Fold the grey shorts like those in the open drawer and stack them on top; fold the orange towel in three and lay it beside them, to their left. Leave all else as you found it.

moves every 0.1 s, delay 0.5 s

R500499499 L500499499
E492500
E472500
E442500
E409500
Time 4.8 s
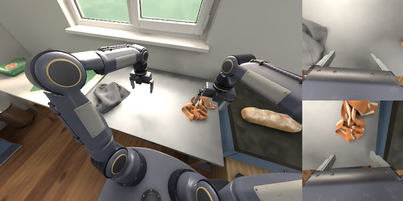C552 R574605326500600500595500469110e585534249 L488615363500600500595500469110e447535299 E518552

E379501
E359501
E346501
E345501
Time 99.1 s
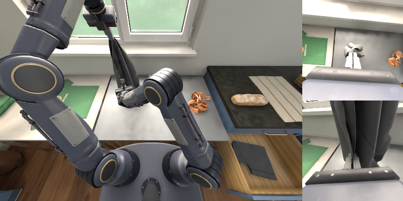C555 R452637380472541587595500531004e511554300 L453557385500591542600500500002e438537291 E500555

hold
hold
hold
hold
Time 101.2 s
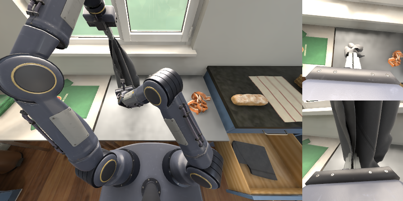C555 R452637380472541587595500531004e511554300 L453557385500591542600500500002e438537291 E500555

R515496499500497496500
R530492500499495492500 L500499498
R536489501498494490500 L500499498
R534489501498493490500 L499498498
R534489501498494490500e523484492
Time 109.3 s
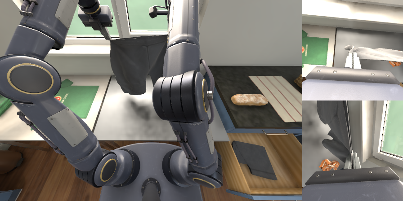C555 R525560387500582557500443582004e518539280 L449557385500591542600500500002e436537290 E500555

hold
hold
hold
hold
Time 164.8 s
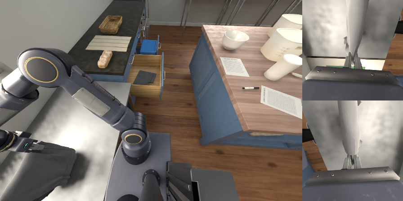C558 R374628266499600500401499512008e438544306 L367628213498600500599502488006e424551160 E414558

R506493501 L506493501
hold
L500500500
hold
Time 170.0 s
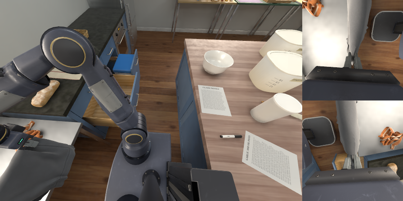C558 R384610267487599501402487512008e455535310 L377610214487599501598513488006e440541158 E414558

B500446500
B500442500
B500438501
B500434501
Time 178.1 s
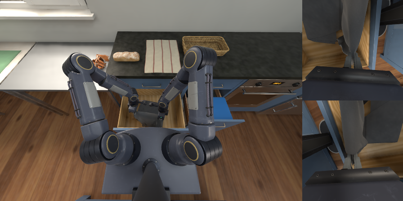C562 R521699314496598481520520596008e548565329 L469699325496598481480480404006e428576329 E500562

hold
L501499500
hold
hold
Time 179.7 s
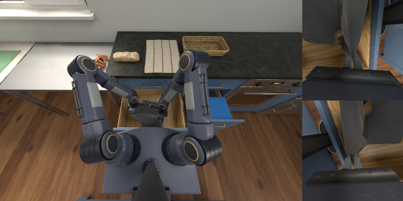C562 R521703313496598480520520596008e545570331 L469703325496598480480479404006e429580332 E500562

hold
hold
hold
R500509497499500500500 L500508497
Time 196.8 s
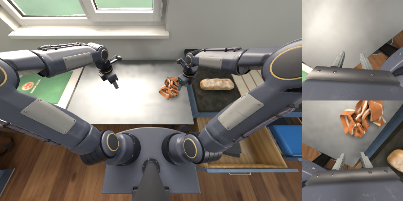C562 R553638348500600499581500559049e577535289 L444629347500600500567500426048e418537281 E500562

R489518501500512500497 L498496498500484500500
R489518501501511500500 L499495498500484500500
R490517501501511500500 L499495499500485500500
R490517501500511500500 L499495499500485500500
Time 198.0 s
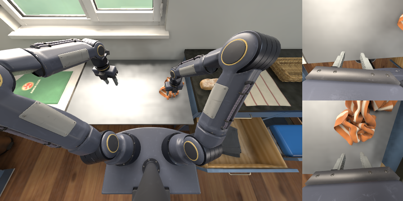C562 R539662350500600500599500511046e563542307 L443624346500600500599500487048e421534278 E500562

R501513502500505500497
R501527504500510500494
R501530503500512500500
R501524502501511500500
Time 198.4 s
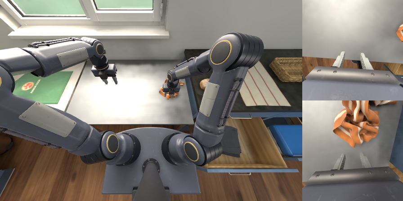C562 R537667351500600500600500501046e559545311 L442623346500600500600500501048e421534277 E500562

R501520501501507500500
R501517501
R501513500
R500510499
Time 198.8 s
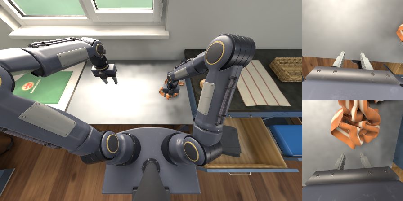C562 R537673352500600500600500494046e556548315 L442623346500600500600500500048e421534277 E500562

R500505499
hold
hold
R500499499500500501490
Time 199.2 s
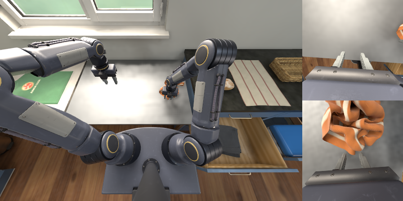C562 R537683353501600500599499483040e553554321 L442623346500600500600500500048e421534277 E500562

hold
R500499499500500500500
hold
hold
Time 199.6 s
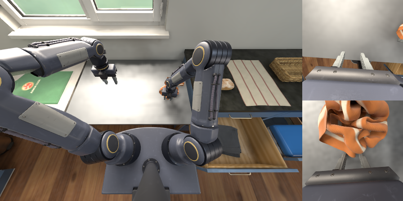C562 R537686353501600500599499483040e552556322 L442623346500600500600500500048e421534277 E500562

hold
R501500500500500500490
hold
hold
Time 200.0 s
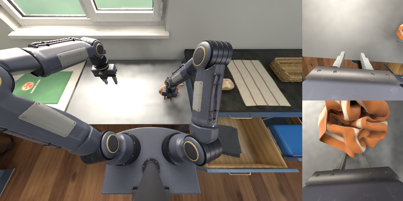C562 R537685353500600500599500483039e552556322 L442623346500600500600500500048e421534277 E500562

R500499499500500500490
hold
hold
hold
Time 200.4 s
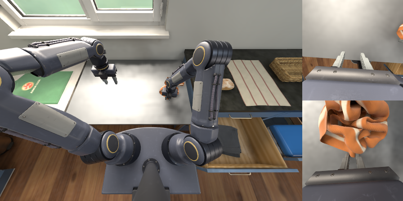C562 R537686353500600500599500483020e552556322 L442623346500600500600500500048e421534277 E500562

R500499499500500500495
R500499499500500500495
hold
hold
hold
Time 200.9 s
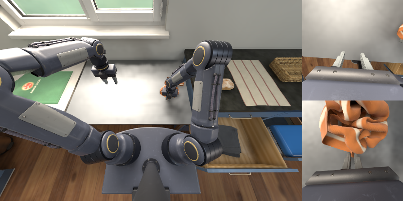C562 R537685353500600500599500483010e552556322 L442623346500600500600500500048e421534277 E500562

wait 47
R501484501500499500500
R501468502500498500500
R500460502501497500500
R500461502500497500500
R500461503
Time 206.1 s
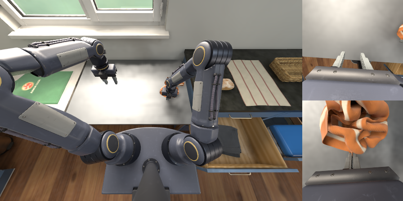C562 R537685353500600500599500483002e552556322 L442623346500600500600500500048e421534277 E500562

R500462503500498500500
R500461503500498500500
R501461503500498500500
R501459504500497500500
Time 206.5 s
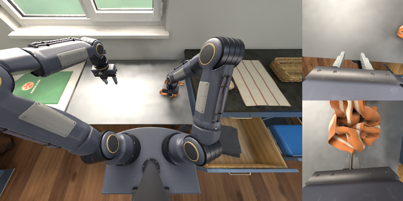C562 R537674354500600500599500486002e555549316 L442623346500600500600500500048e421534277 E500562

R500459504500497500500
R499461505502498500500
R498460507504498500500
R497459508505498500500
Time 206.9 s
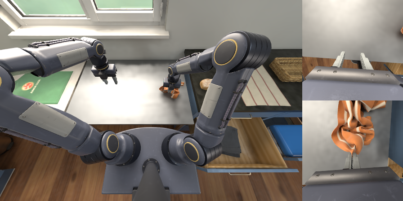C562 R537658355500600500599500489002e560542307 L442623346500600500600500500048e421534277 E500562

R496458508505499500500
R495459508505499499500
R493458509505498499500
R491458509505498500500
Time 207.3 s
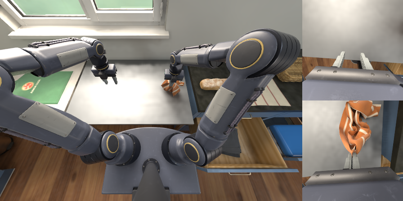C562 R537641358500600502600500493002e563536298 L442623346500600500600500500048e421534277 E500562

R490458509505498500500
R490459509505499500500
R489457508505499500500
R490457507505498500500
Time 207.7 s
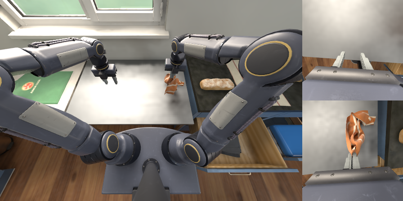C562 R535623361500600509600500495002e565533291 L442623346500600500600500500048e421534277 E500562

R489457506505498499500
R489457504505498499500
R489459502505498500500
R490458502508499500500
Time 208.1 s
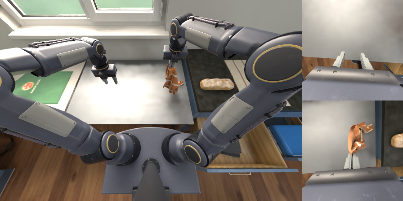C562 R531605366500599516600500497002e565531287 L442623346500600500600500500048e421534277 E500562

R489457502510500500500
R488457501511500500500
R488457502511500500500
R487457502511500500500
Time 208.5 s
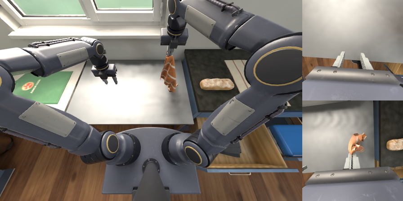C562 R527589368500597522600500500002e563531286 L442623346500600500600500500048e421534277 E500562

R486457501511500500500
R486456501511500500500
R486457501511500500500
R485457502511500500500
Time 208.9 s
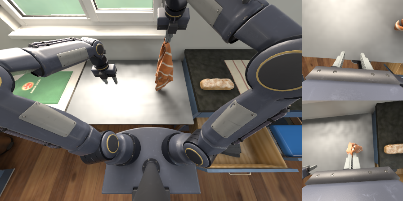C562 R522571370500594534600500501002e561530283 L442623346500600500600500500048e421534277 E500562

R485458501510500500500
R491474500507500500500
hold
hold
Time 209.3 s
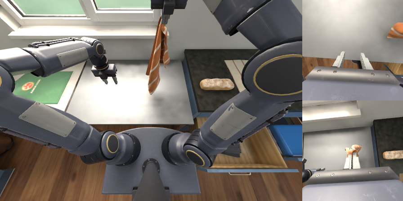C562 R516552371500587549600500501002e557529282 L442623346500600500600500500048e421534277 E500562

hold
hold
hold
hold
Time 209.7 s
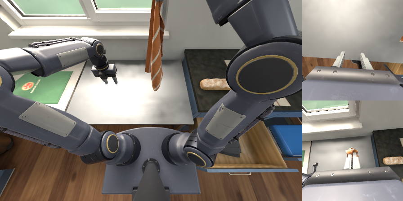C562 R510535372500580561600500501002e551529283 L442623347500600500600500500048e421534277 E500562

hold
hold
hold
hold
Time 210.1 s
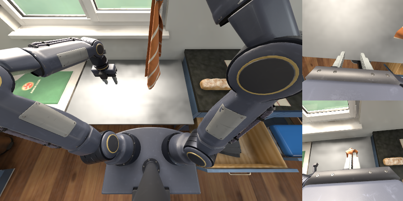C562 R509534372500579562600500501002e551529283 L442623346500600500600500500048e421534277 E500562

hold
hold
hold
hold
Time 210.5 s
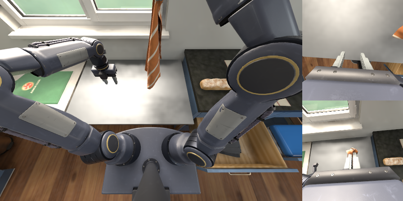C562 R509534372500579562600500501002e551529283 L442623346500600500600500500048e421534277 E500562

hold
hold
hold
hold
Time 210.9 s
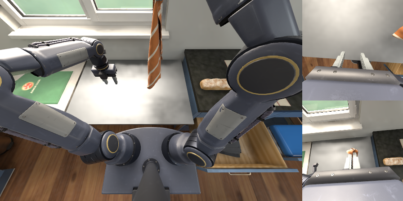C562 R509534372500579562600500501002e551529283 L442623346500600500600500500048e421534277 E500562

hold
hold
hold
hold
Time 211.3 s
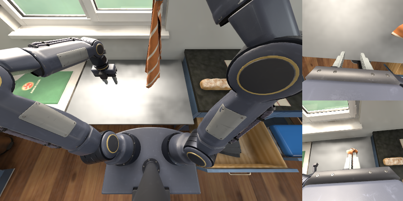C562 R509534372500579562600500501002e551529283 L442623346500600500600500500048e421534277 E500562

hold
hold
hold
hold
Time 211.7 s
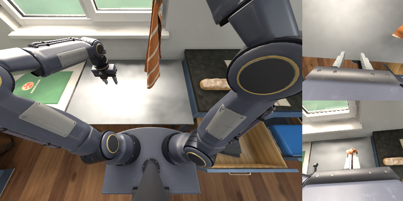C562 R509534372500579562600500501002e551529283 L442623346500600500600500500048e421534277 E500562

hold
hold
hold
hold
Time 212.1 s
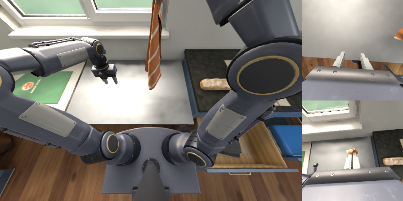C562 R509534372500579562600500501002e551529283 L442623346500600500600500500048e421534277 E500562

hold
hold
hold
hold
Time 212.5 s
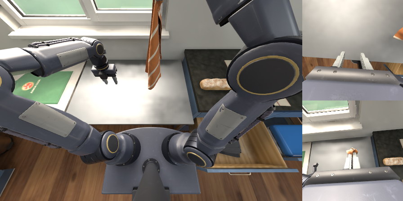C562 R509534372500579562600500501002e551529283 L442623346500600500600500500048e421534277 E500562

hold
hold
hold
hold
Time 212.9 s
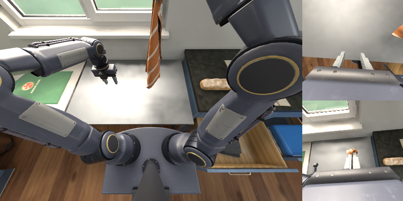C562 R509534372500579562600500501002e551529283 L442623346500600500600500500048e421534277 E500562

hold
hold
hold
hold
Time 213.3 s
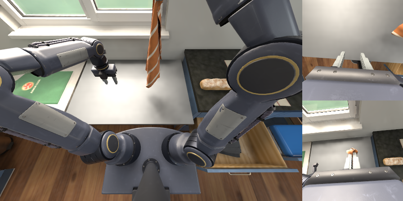C562 R509534372500579562600500501002e551529283 L442623346500600500600500500048e421534277 E500562

hold
hold
hold
hold
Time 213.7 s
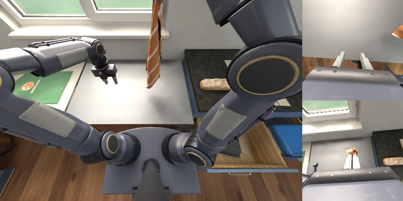C562 R509534372500579562600500501002e551529283 L442623346500600500600500500048e421534277 E500562

hold
hold
hold
hold
